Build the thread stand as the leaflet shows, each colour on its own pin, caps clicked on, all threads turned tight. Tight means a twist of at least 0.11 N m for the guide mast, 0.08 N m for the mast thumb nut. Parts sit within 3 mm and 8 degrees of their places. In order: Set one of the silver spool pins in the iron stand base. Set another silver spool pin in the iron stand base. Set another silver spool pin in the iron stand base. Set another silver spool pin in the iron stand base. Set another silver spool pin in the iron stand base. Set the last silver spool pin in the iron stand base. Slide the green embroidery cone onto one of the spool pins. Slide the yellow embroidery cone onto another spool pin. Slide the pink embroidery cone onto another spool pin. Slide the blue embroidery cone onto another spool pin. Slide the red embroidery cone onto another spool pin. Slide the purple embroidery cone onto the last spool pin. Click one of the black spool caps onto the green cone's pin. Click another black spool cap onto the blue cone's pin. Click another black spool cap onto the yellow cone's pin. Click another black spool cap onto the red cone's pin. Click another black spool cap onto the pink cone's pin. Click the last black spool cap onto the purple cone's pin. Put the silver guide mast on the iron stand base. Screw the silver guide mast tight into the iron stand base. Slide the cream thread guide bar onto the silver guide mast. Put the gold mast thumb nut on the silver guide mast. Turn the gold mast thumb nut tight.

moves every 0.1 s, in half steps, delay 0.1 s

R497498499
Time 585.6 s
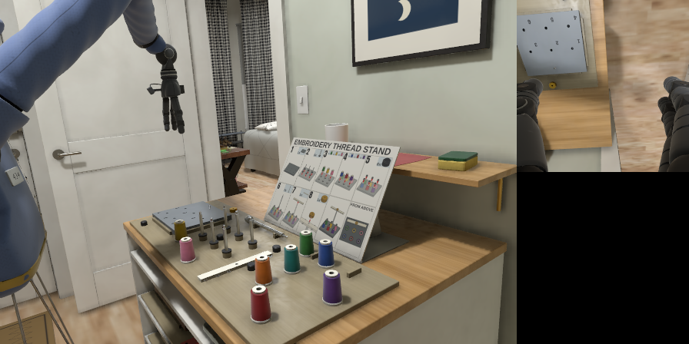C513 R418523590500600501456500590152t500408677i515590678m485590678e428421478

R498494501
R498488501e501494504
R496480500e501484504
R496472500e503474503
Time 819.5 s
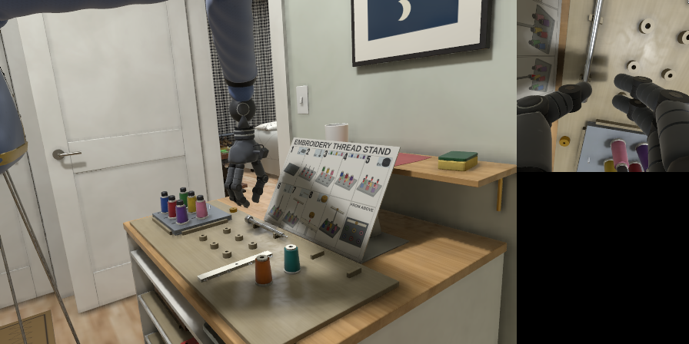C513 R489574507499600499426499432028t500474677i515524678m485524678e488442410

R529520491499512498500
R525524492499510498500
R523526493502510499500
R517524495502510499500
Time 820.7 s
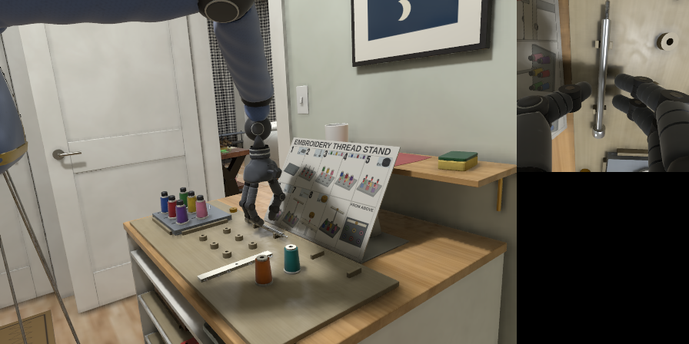C513 R498588504500600499417500444028t500474677i515524678m485524678e488452409

hold
R498500501
R497504499
R497506499
R498506501502502499500
R498508501
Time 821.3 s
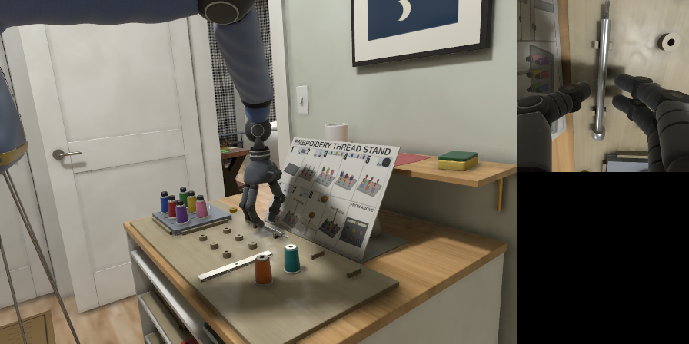C513 R498589503500600499417500444028t500474677i515524678m485524678e488452409

R498510501500500500500
R498510501e500502511
R496508501e500506504
R496508501e500508504
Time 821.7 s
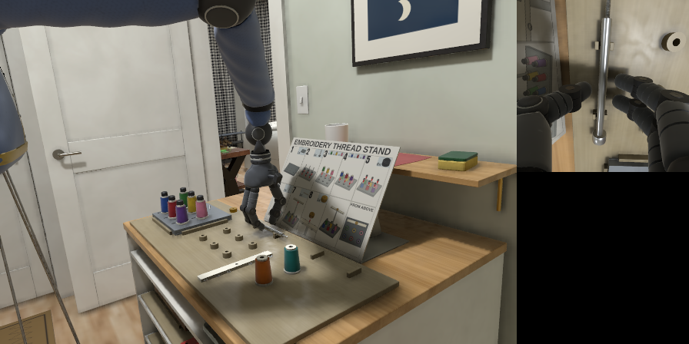C513 R499591504500600500417500444028t500474677i515524678m485524678e488454409

R497510499
R498506501
R498510501
R498508501
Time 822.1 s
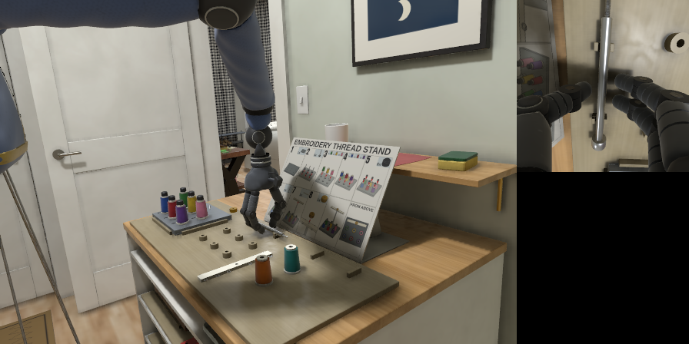C513 R498594503500600500417500444028t500474677i515524678m485524678e488455410

R498506501
R496504501
R496496501
hold
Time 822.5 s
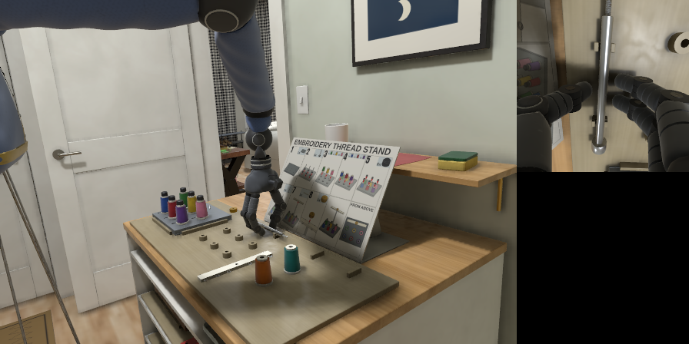C513 R499595504500600500417500444028t500474676i515525678m485524678e488456410

hold
hold
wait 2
R497494499t500505500i500495500m500496500
R499492498
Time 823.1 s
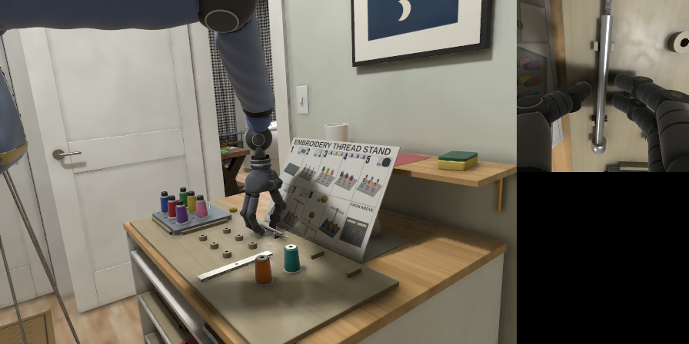C513 R498595504500600500417500444028t500474677i515525678m485524678e488456410

Rt500505500i500495500m500496500
Rt500505500i500495500m500496500
Rt500505500i500495500m500496500
Rt500505500i500495500m500496500
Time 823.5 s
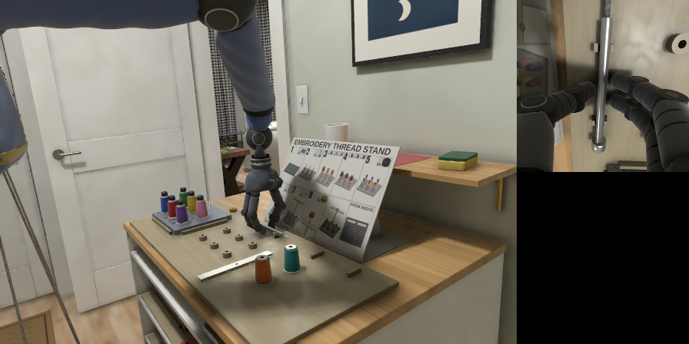C513 R499594503500600500417500444018t500479677i515519678m485520678e488455409

Rt500505500i500495500m500496500
Rt500499500i500495500m500496500
Rt500499500i500499500m500496500
Rm500495500
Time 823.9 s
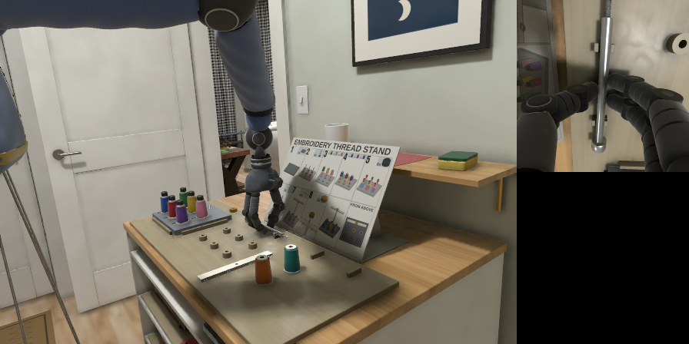C513 R499594503500600500417500444010t500482677i515514679m485515678e488455409

Rm500495500
Rt500509497i500492497m500495498
Rt500518492i500485494m500489494
Rt500525487i500480491m500483491
R498492501t500523488
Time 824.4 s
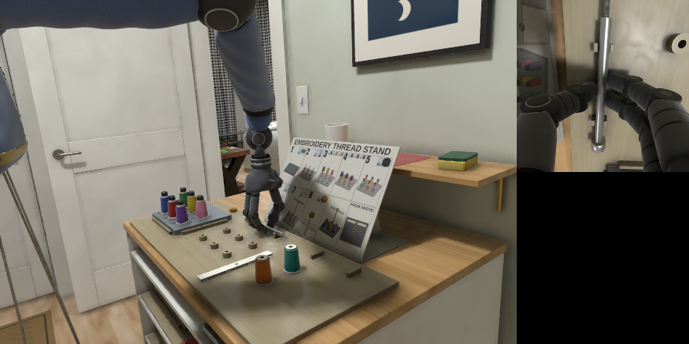C513 R499594503500600500417500444007t500483677i515513678m485513678e488455409

R496486501
R496478501t500522490
R496474501m500483492
R498470501
